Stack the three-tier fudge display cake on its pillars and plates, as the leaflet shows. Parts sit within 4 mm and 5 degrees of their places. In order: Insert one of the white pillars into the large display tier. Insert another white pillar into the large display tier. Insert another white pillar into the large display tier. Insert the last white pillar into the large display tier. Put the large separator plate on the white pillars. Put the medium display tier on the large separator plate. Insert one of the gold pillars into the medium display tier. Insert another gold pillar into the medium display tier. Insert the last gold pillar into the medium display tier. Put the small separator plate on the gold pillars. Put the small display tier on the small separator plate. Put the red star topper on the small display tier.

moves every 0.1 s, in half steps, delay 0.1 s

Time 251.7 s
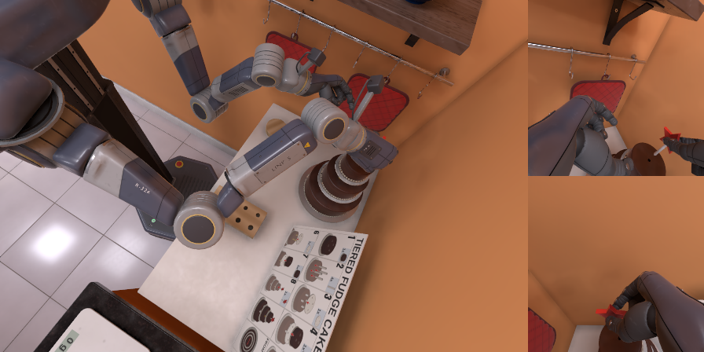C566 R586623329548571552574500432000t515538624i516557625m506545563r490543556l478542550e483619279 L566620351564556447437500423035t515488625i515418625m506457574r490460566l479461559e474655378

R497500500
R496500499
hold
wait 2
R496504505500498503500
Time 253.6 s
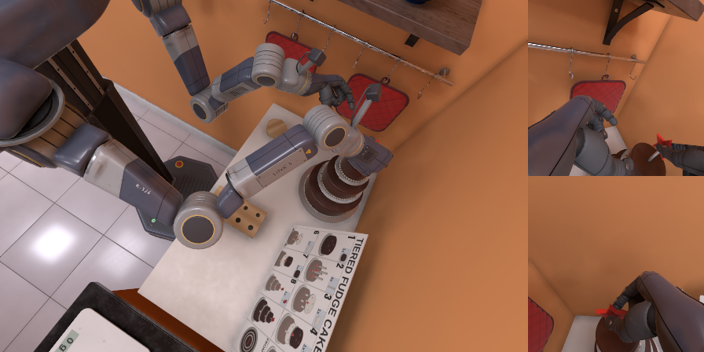C566 R585628329541573554577504436000t515538624i516557625m506545563r490543556l478542550e482620280 L566620351564556447437500423035t515488625i515418625m506457574r490460566l479461559e474655378

R497526500t501506498i501494498
R497530500t500502499i500498499
R497524500t500499500i500501500
R497514500t500498500i500502500
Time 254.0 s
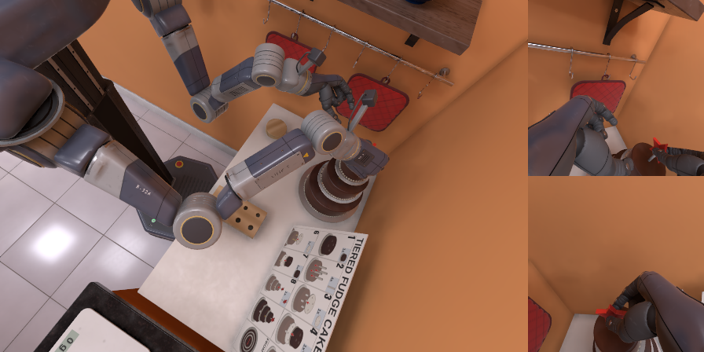C566 R585633329541573554577504436000t515538624i516557625m506545563r490543556l478542550e481623280 L566620351564556447437500423035t515488625i515418625m506457574r490460566l479461559e474655378

Rt500497500i500503500
Rt500496500i499504500
Rt500491500i499508500m500499505r500498504l500498504
R499498502t500492500m500499504l501497504
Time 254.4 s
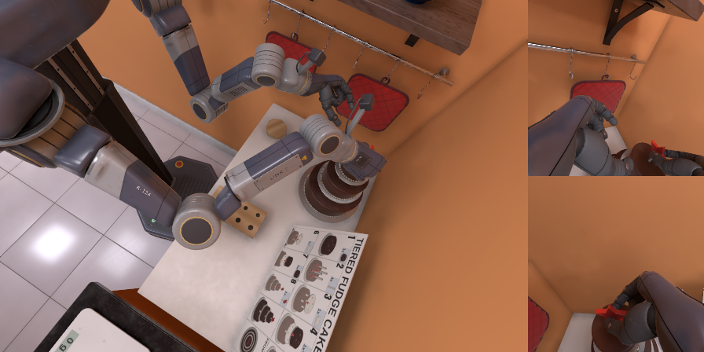C566 R585635329542573554577504436003t515535624i516560625m506545563r490543556l478542550e480624280 L566620351564556447437500423035t515488625i515418625m506457574r490460566l479461559e474655378

Rt500494500m500499508r500498507l500499504
Rm500500504r500500504l500500502
Rm500501504r500500504l500500502
R497494500t500494500i500505500m500500502r500500502 L493498502t500504500i500496500
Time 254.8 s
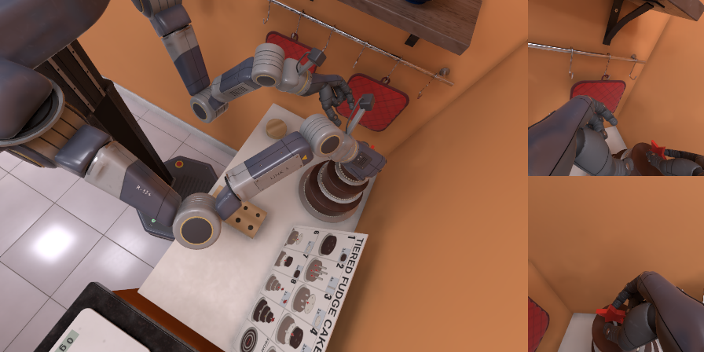C566 R585635329541573554577504436013t515527624i515567625m507543570r490541562l478540555e480624280 L566620351564556447437500423035t515488625i515418625m506457574r490460566l479461559e474655378

R497480500t500486500i500513500m500500502r500500502l501500502e504486495 L474498508
R494464498t500482500i500517500m500500502r500500502e506478492 L452500513
R487452490m500500502l500500502 L431498517
R476450482501502498500t500493500r500499501 L417498522
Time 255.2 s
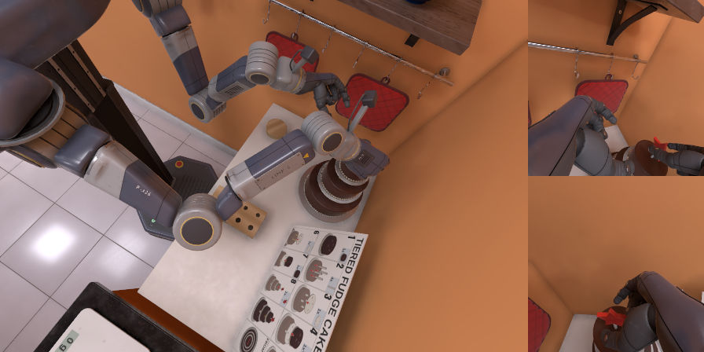C566 R585631329542573554577504436031t515515625i515579625m507544572r490541565l479540557e481622279 L561620352564556447436500423041t515491625i515415625m506457574r490460566l479461559e471656380

R458462470502508497500 L414498522
R441478462501514496500l501500501 L424500520
R432490460501518496500 L445500513
R428498462502520494500e460532467 L465498509
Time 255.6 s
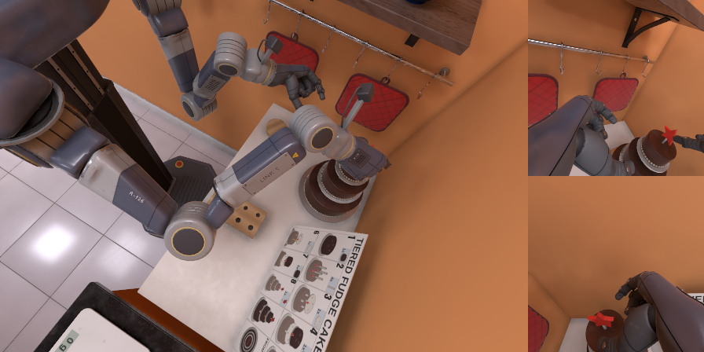C566 R577623323546572552573503432041t515508624i515585625m507544574r490540566l478540559e478623273 L544620356564556447436500423041t515492625i515415625m506457574r490460566l479461559e464661384

R430502463502520494500l500499501e459532468 L484500505
R437504467501516496500e463530476
R451502475502512497500e471522485
R468500486501510498500 L499498502
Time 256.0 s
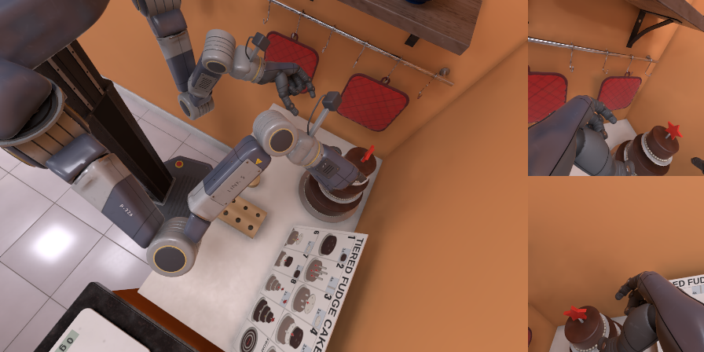C566 R563623314556569546563501422041t515508624i515585625m507544574r490540566l479539560e469630267 L540620357564556447436500423041t515492625i515415625m506457574r490460566l479461559e462662385

R484500495
hold
hold
hold
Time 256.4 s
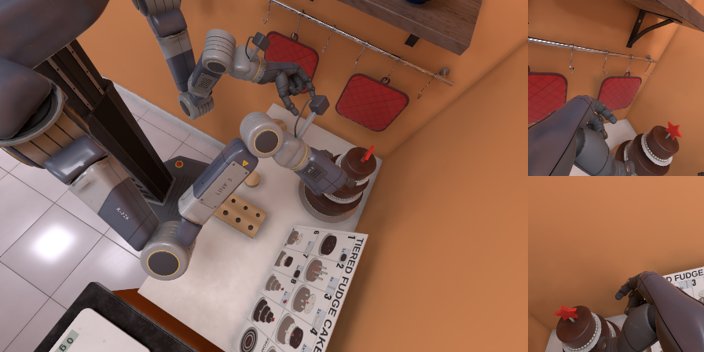C566 R559623312559568544559501419041t515508624i515585625m507544574r490540566l479539560e467632266 L540620357564556447436500423041t515492625i515415625m506457574r490460566l479461559e462662385

hold
hold
hold
hold
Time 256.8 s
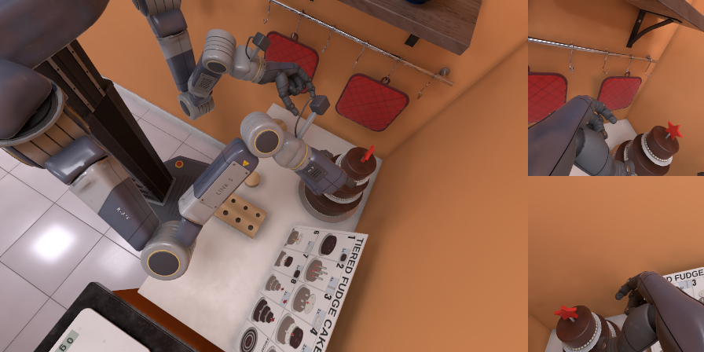C566 R559623312558568544559501419041t515508624i515585625m507544574r490540566l479539560e467631266 L540620357564556447437500423041t515492625i515415625m506457574r490460566l479461559e462662385

hold
hold
hold
hold
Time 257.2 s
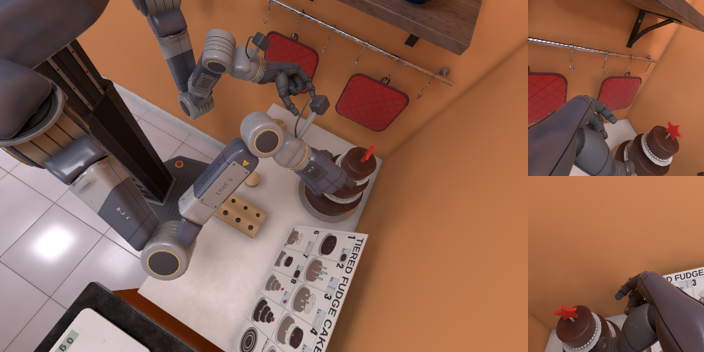C566 R559623312558568544559501419041t515508624i515585625m507544574r490540566l479539560e467631266 L540620357564556447437500423041t515492625i515415625m506457574r490460566l479461559e462662385

done
